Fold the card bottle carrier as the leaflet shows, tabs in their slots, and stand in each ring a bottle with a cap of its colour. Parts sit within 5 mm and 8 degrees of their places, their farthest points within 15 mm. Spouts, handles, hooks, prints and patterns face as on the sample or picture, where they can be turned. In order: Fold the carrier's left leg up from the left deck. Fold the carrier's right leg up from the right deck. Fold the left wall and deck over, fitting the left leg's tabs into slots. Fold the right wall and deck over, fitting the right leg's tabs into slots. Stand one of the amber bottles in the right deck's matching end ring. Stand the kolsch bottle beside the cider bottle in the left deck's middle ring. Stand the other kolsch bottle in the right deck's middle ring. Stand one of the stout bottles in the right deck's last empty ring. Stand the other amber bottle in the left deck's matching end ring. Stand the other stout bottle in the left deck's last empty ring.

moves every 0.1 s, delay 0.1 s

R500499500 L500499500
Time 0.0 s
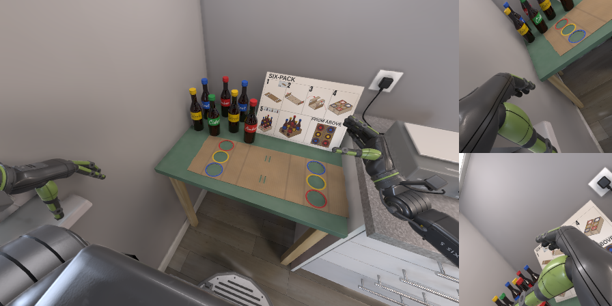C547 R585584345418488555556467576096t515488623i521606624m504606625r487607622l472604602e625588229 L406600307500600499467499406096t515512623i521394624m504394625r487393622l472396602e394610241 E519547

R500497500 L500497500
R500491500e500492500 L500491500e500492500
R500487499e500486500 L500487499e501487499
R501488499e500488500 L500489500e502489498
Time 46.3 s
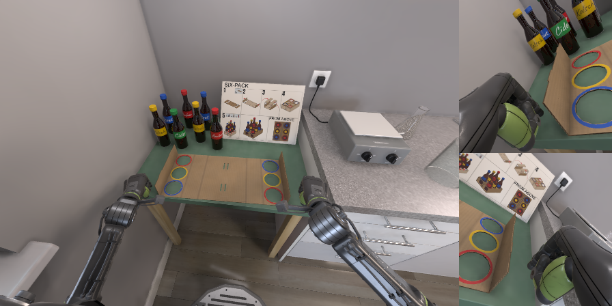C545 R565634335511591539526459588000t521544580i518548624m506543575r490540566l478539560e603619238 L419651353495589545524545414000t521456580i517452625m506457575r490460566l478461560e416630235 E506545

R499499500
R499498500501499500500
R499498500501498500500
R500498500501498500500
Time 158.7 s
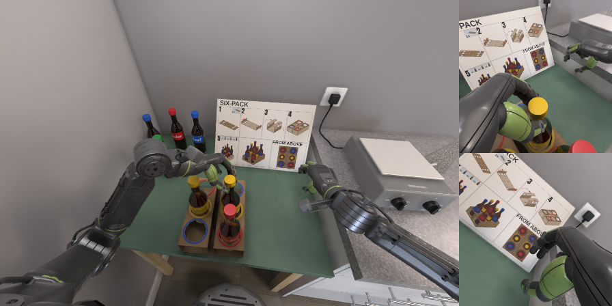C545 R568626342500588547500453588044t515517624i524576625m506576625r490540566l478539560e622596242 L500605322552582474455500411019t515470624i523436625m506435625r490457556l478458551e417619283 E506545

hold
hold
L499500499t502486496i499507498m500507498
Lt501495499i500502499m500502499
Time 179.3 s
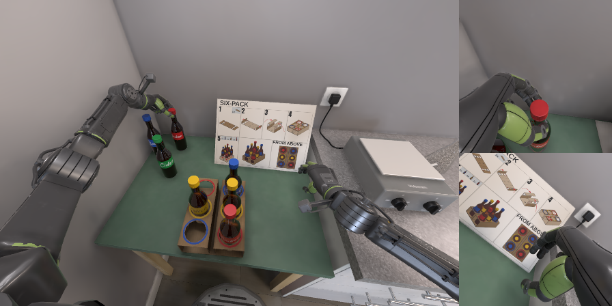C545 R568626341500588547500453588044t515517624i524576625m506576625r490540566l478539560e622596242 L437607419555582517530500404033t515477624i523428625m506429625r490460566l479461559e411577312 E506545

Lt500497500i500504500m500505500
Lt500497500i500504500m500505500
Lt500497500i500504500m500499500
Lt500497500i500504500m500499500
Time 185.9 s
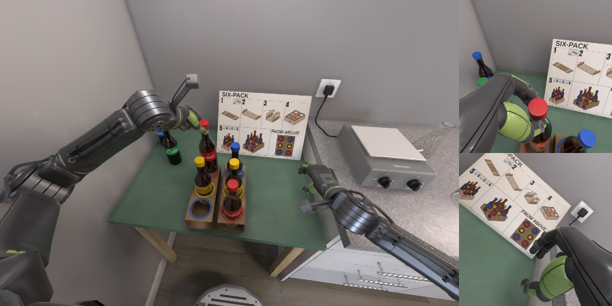C545 R567626341500588547500453588044t515517624i524576625m506576625r490540566l478539560e622596241 L480586363553582521537500407019t515470624i523437625m506435625r490457556l478459551e399580303 E506545

hold
hold
hold
L499498499
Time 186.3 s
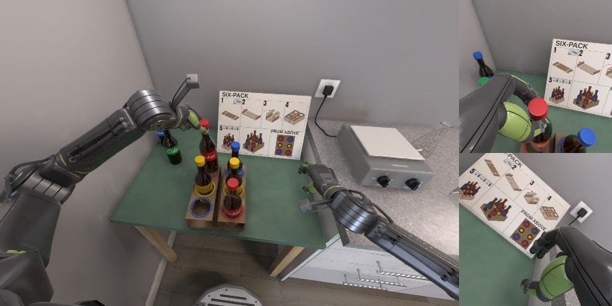C545 R568626342500588547500453588044t515517624i524576625m506576625r490540566l478539560e622596242 L480586363553582521537500407019t515470624i523437625m506435625r490457556l478459551e399580303 E506545

L499498500
Lt504481494i499511496m500507497
hold
hold
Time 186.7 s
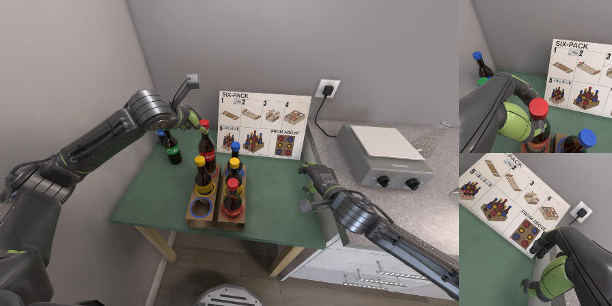C545 R568626341500588547500453588044t515517624i524576625m506576625r490540566l478539560e622596242 L480586364553582521537500407019t515470624i523437625m506435625r490457556l478459551e400580303 E506545

hold
hold
L498498497
L496499496500499500500
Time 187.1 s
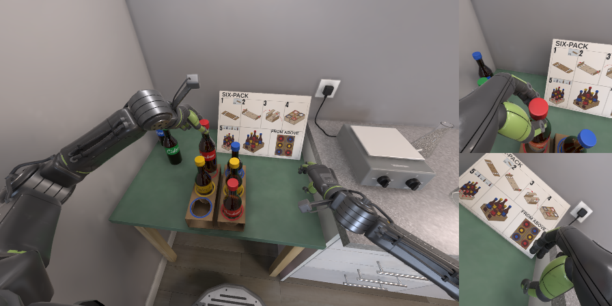C545 R568626341500588547500453588044t515517624i524576625m506576625r490540566l478539560e622596242 L480587364553582521537500407019t515470624i523437625m506436625r490457556l478459551e399580303 E506545

L495499496
L495499496500499500500
L495499495500499500500
L496499495500498500500
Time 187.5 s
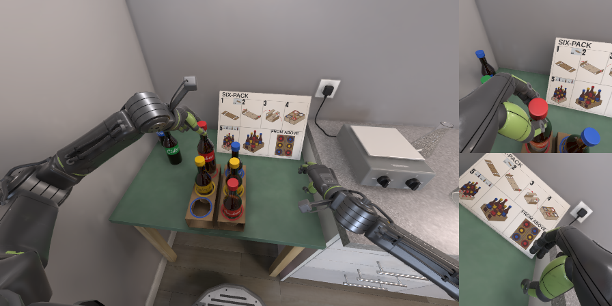C545 R568626341500588547500453588044t515517624i524576625m506576625r490540566l478539560e622596242 L479587363553582522539500408019t515470624i523437625m506436625r490457556l478459551e398580302 E506545

L496499496
L496499496
L497499497
hold
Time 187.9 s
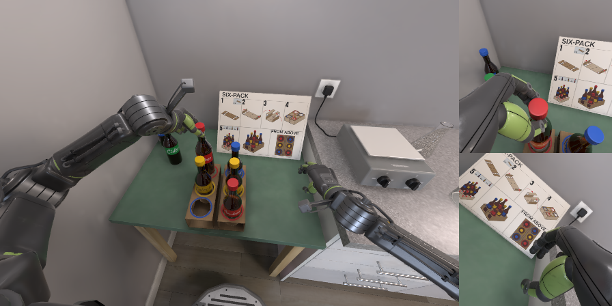C545 R568626341500588547500453588044t515517624i524576625m506576625r490540566l478539560e622596242 L477588362552582523540500408019t515470624i523437625m506436625r490457556l478459551e397581301 E506545

hold
hold
hold
L501498499501499500500
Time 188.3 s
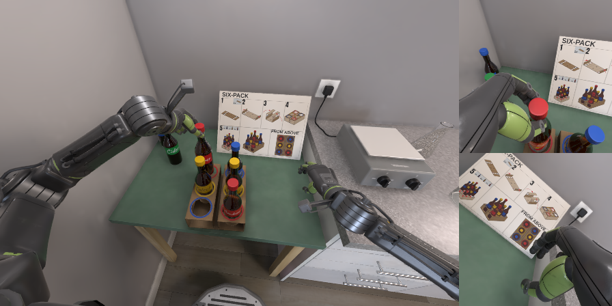C545 R568626341500588547500453588044t515517624i524576625m506576625r490540566l478539560e622596242 L477588362552582523540500408019t515470624i523437625m506436625r490457556l478459551e397581301 E506545

hold
L501499499500500500500
L501499500
L501498500
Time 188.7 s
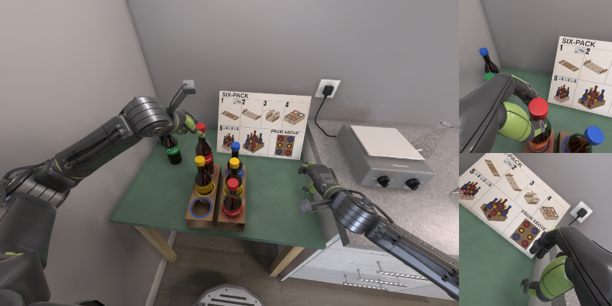C545 R568626341500588547500453588044t515517624i524576625m506576625r490540566l478539560e622596242 L478589362552582523541500409019t515470624i523437625m506436625r490457556l478459551e397581301 E506545

L501498499
L501499499
L500502499
L500504499
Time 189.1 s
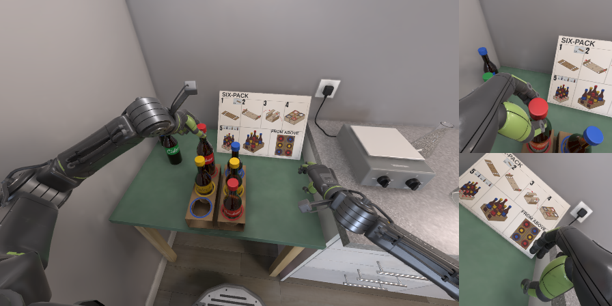C545 R568626341500588547500453588044t515517624i524576625m506576625r490540566l478539560e622596242 L478590362552582523541500409019t515470624i523437625m506436625r490457556l478459551e398582301 E506545

L499505498
L499504498
L499502499
hold
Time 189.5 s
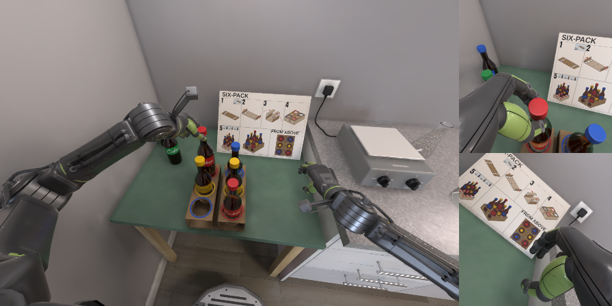C545 R568626341500588547500453588044t515517624i524576625m506576625r490540566l478539560e622596242 L478592362552582523541500409019t515470624i523437625m506436625r490457556l478459551e398583300 E506545

hold
hold
L499504498
L499512498
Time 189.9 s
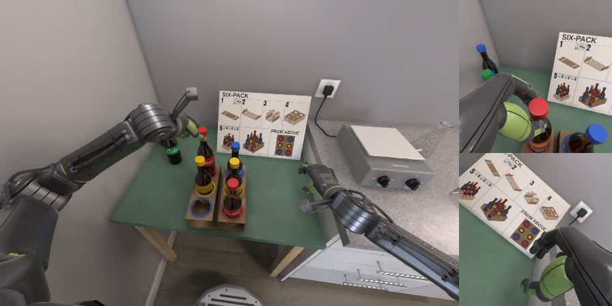C545 R568626341500588547500453588044t515517624i524576625m506576625r490540566l478539560e622596242 L478593362552582523541500409019t515470624i523437625m506436625r490457556l478459551e398583300 E506545

L498518497
L497521497
L498520498
L499517499
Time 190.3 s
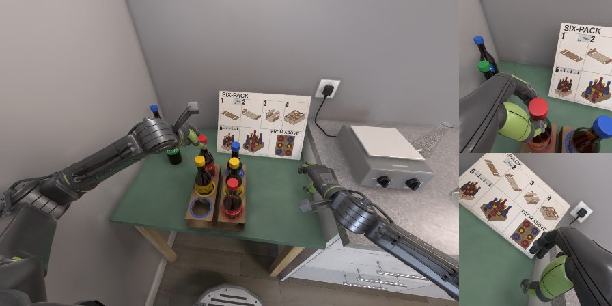C545 R568626341500588547500453588044t515517624i524576625m506576625r490540566l478539560e622596242 L478603362552582523541500409019t515470624i523437625m506436625r490457556l478459551e396588296 E506545

L499511499e498504496
L500506498e498501498
L500501499e499499500
hold
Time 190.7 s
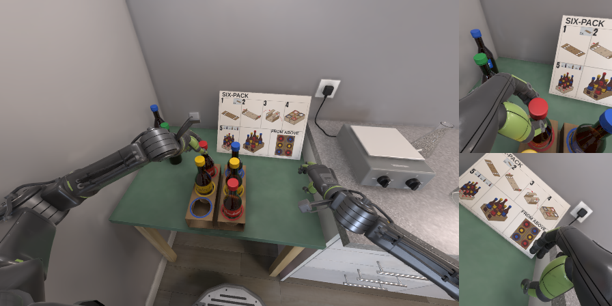C545 R568626341500588547500453588044t515517624i524576625m506576625r490540566l478539560e622596242 L478607362553582523541500409019t516470624i523437625m506436625r490457556l478459551e395589295 E506545

hold
L499500499t502485496i499508498m500505499
Lt501495499i500503500m500502500
Lt500501500i500499500m500499500
Lt500503500i500497500m500497500
Lt500505500i499495500m500495500
Lt499511500i500489500m500489500r500502504l500501502
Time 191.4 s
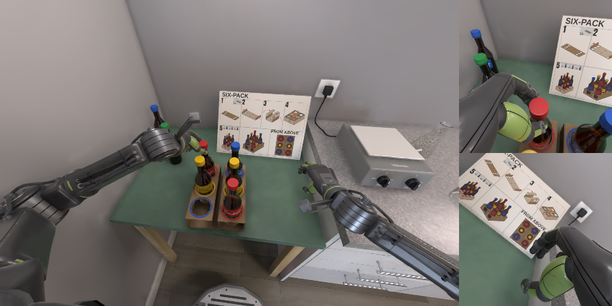C545 R568626342500588547500453588044t515517624i524576625m506576625r490540566l478539560e622596242 L478608362552582523541500409024t516473624i524434626m506433625r490457556l478459551e395589295 E506545

Lt499509500i500490499m500492500r500501504l501502505
Lt499505500i500494499m500496500r500502507l500501504
Lt500501500i500499500
L500498499r500499503l500500502
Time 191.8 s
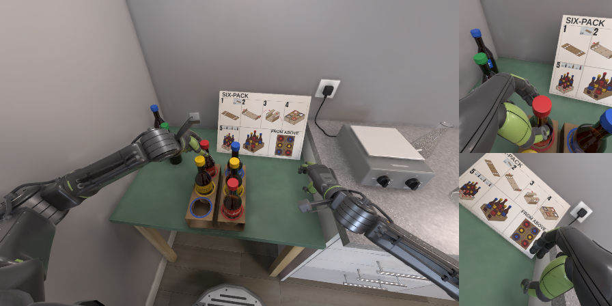C545 R568626342500588547500453588044t515517624i524576625m506576625r490540566l478539560e622596242 L478608362552582523541500409043t515482624i524424625m506425625r490459561l478460555e395589295 E506545

Lr500500502
Lr500500502
Ll501500502
Lr500500501
L500498499
Ll500501501
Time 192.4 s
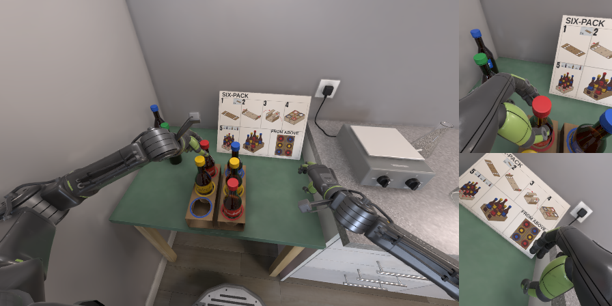C545 R568626342500588547500453588044t515517624i524576625m506576625r490540566l478539560e622596242 L478608362552582523541500409042t515482624i524424625m506425625r490459565l479460558e395589296 E506545

hold
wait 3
L499500499
hold
hold
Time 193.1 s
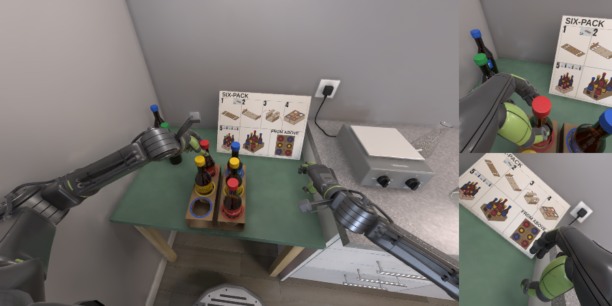C545 R568626342500588547500453588044t515517624i524576625m506576625r490540566l478539560e622596242 L478607362552582523541500409042t515482624i524424625m506425625r490459566l478461559e395589296 E506545

hold
Le503507499
Le510520496
Le516530493
Le520533492
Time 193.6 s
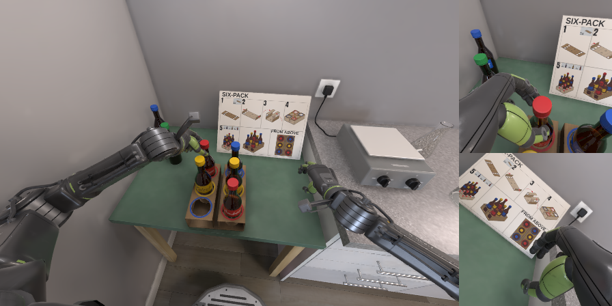C545 R568626342500588547500453588044t515517624i524576625m506576625r490540566l478539560e622596242 L478607362552582523541500409042t515482624i524424625m506425625r490459566l478461559e399596294 E506545

Le523533491
Le527532491
Le530530491
L500500499e532529490
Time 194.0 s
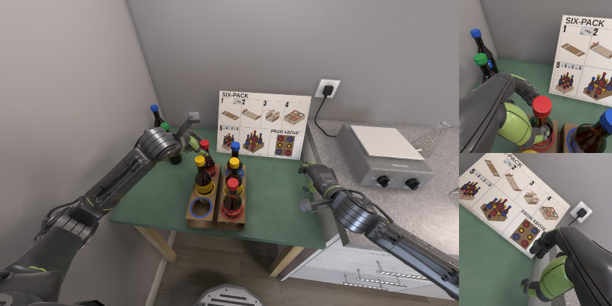C545 R568626342500588547500453588044t515517624i524576625m506576625r490540566l478539560e622596242 L478607362553582523541500409042t515482624i524424625m506425625r490459566l478461559e407607291 E506545

Le535527490
L499500499e538524490
Le540522490
Le542518491
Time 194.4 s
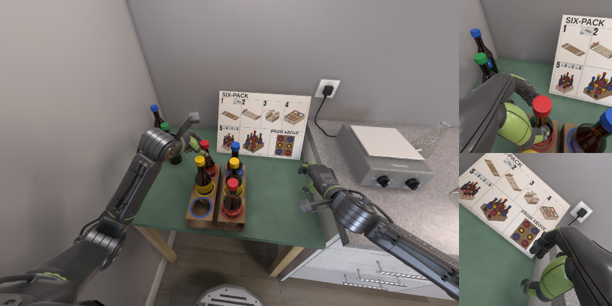C545 R568626342500588547500453588044t515517624i524576625m506576625r490540566l478539560e622596242 L477607362553582523541500409042t515482624i524424625m506425625r490459566l478461559e422619286 E506545

L500500498e543514491
Le532508494
hold
hold
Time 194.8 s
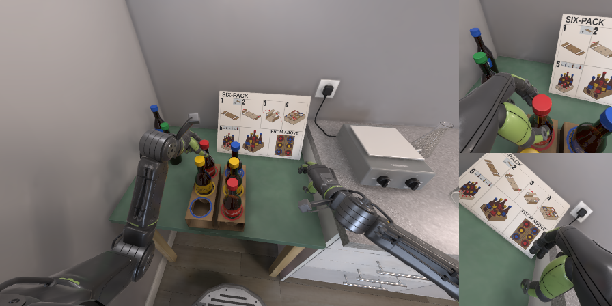C545 R568626342500588547500453588044t515517624i524576625m506576625r490540566l478539560e622596242 L477608362553582523541500409042t515482624i524424625m506425625r490459566l478461559e439625282 E506545

hold
L497490499e493495507
L495481498t500501500m500499500e484489515
L494472496e478483521
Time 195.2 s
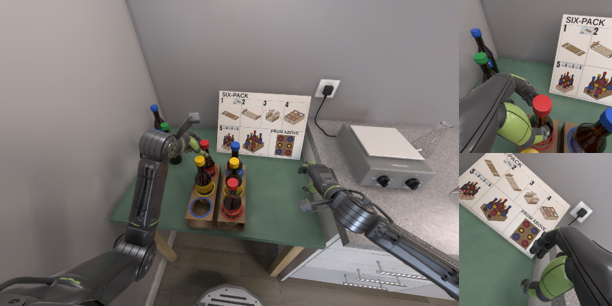C545 R568626342500588547500453588044t515517624i524576625m506576625r490540566l478539560e622596242 L477606362553582524541500409042t515482624i524424625m506425625r490459566l478461559e438625283 E506545

L490467498500499500500e482480524
L480473510500495500500
L472483522500490500500
L472491525500489500500
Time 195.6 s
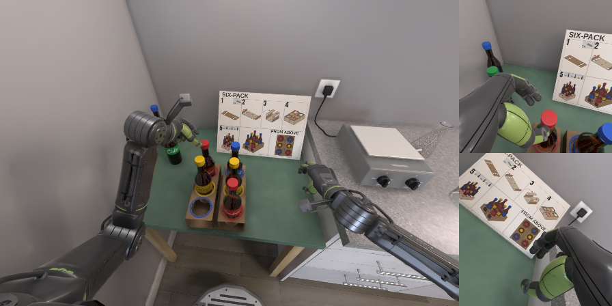C545 R568626342500588547500453588044t515517624i524576625m506576625r490540566l478539560e622596243 L471594365551582526546500411043t515482624i524424625m506424625r490459566l478461559e431616294 E506545

L476495522500491500500
L478497520500491500500
L478497519500491500500
L478498520501491500500
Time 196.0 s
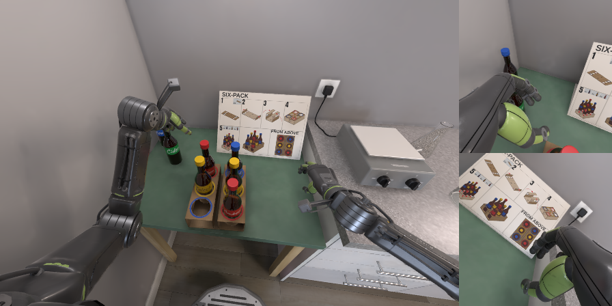C545 R568626342500588547500453588044t515517624i524576625m506576625r490540566l478539560e622596242 L460592376546582533559500419043t515482624i524424625m506424625r490459566l478461559e429612298 E506545

L479498520501491500500
L478498520500490500500
L478497520500490500500
L478497520500491500500
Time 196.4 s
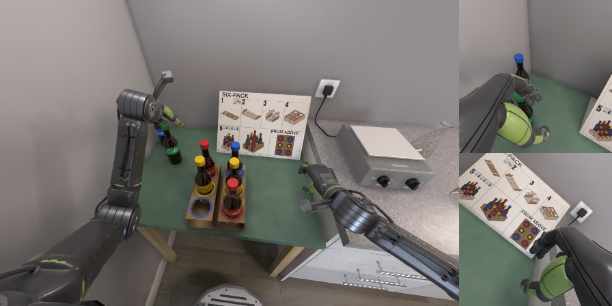C545 R568626342500588547500453588044t515517624i524576625m506576625r490540566l478539560e622596242 L452591384542582539568500427043t515482624i524424625m506424625r490459566l478461559e429609300 E506545

L479497520501491500500
L479498520501491500500
L479498520500491500500
L479498519500492500500
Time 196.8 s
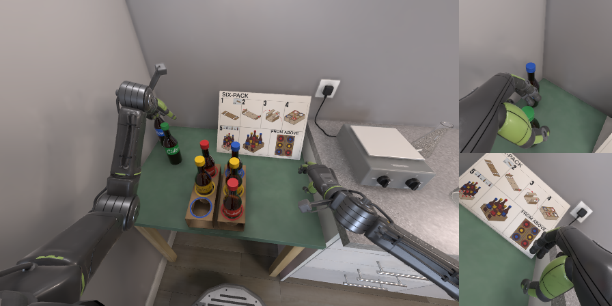C545 R568626342500588547500453588044t515517624i524576625m506576625r490540566l478539560e622596242 L442591394536582544577500437043t515482624i524424625m506424625r490459566l478461559e429605304 E506545

L480499519500493500500
L480499519501493500500
L480499520501493500500e497485509
L475501525500493500500
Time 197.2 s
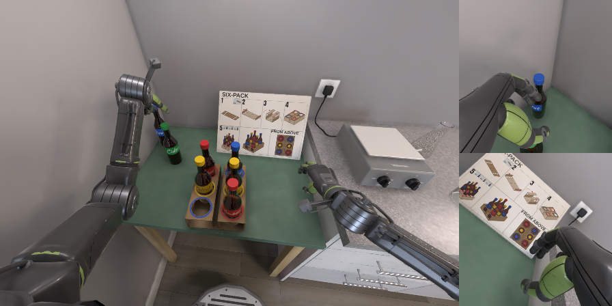C545 R568626341500588547500453588044t515517624i524576625m506576625r490540566l478539560e622596242 L433591404531582548584500446043t515482624i524424625m506424625r490459566l478461559e428599308 E506545

L469504530500494500500
L467507531501496500500
L470508528
L477507521
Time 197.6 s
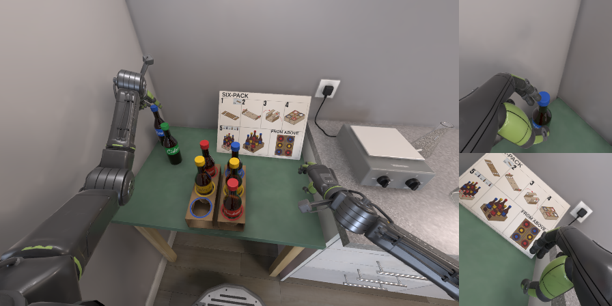C545 R568626341500588547500453588044t515517624i524576625m506576625r490540566l478539560e622596242 L421593417527582550588499453043t515482624i524424625m506424625r490459566l478461559e427590313 E506545

L485504513
L492501506
hold
hold
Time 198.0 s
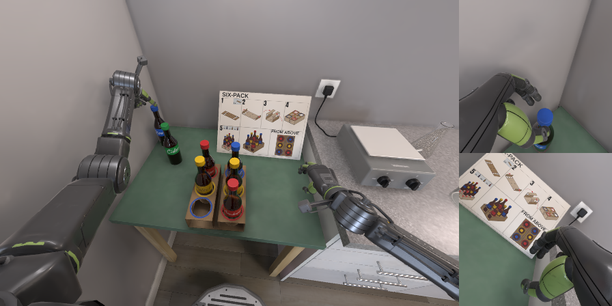C545 R568626341500588547500453588044t515517624i524576625m506576625r490540566l478539560e622596242 L414595424527582551589500453043t515482624i524424625m506424625r490459566l478461559e427583315 E506545

hold
L501503501
L502507504
L503512505
